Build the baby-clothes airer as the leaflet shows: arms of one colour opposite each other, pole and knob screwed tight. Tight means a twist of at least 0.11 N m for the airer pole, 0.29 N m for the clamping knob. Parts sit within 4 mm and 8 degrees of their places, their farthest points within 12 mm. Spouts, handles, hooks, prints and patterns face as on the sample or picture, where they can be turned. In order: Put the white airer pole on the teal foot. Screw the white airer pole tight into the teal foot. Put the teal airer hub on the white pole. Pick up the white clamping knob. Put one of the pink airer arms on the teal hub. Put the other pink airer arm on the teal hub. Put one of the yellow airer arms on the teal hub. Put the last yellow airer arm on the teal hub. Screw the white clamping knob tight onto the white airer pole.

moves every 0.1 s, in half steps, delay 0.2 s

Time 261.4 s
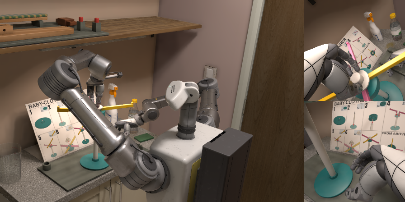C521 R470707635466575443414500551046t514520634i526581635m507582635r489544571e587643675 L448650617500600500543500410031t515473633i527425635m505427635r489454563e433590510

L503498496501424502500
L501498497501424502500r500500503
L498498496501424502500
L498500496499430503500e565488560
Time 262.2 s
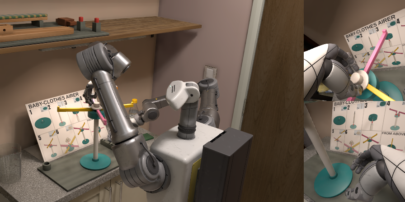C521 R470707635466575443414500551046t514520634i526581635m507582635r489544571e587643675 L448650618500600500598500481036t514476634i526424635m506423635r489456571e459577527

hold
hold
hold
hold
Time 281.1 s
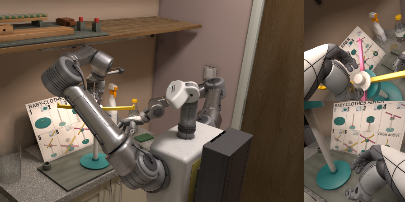C521 R478704636468577445414500551046t514520634i526581635m507582635r489544571e595641673 L448645617501600501545500411053t513484634i526415635m507414635r489456568e436587510

R555460500503498496500 L542482408511508472500m500497500e469520404
R547464500503498496500 L542488404511508472500t500501500i500499500r500500501
R538472500 L539488406510510471500
R526478499 L529488404510514471500
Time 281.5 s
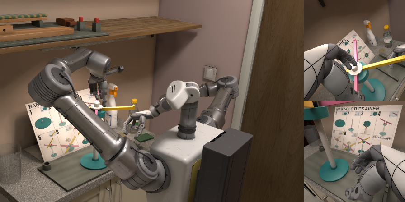C521 R490696637470579447413500550046t514520634i526581635m507582635r489544571e609636666 L457640601517598509541501409069t512492634i526407635m507407635r489456571e431589493

R517486498 L514488404508516471500
R508494498502500499500 L500490413508518471500e473566407
R501498497 L494492427507518472500
L494496447504516476500
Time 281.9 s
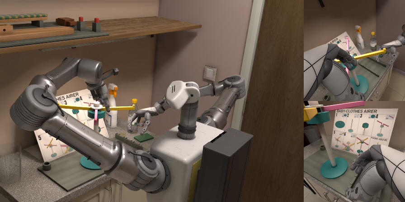C521 R496692637470580448413500549046t514520634i526581635m507582635r489544571e616633662 L463637582536592513533501406069t512492634i526407635m507407635r489456571e424599472

L497498466503510483500
R502500499
L502498495500502496500
hold
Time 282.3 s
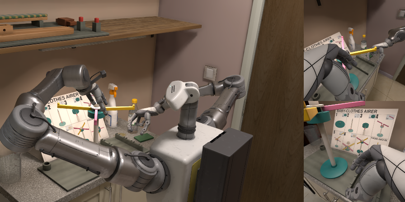C521 R495692637471580448413500549046t514520634i526581635m507582635r489544571e617633662 L462636573550586513524500403069t512492634i526407635m507407635r489456571e421609459

hold
hold
hold
hold
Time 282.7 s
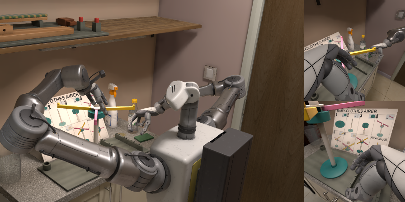C521 R495692637470580448413500549046t514520634i526581635m507582635r489544571e617633662 L462636573551585512524500403069t512492634i526407635m507407635r489456571e421610459

hold
hold
hold
hold
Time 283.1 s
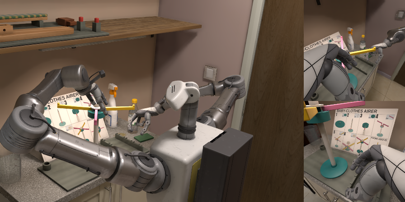C521 R495692637471580448413500549046t514520634i526581635m507582635r489544571e617633662 L462636573551585512524500403069t512492634i526407635m507407635r489456571e421610459

hold
hold
hold
hold
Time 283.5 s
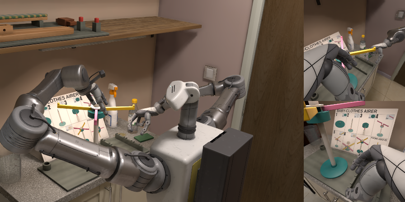C521 R495692637471580448413500549046t514520634i526581635m507582635r489544571e617633662 L462636573551585512524500403069t512492634i526407635m507407635r489456571e421610459

done
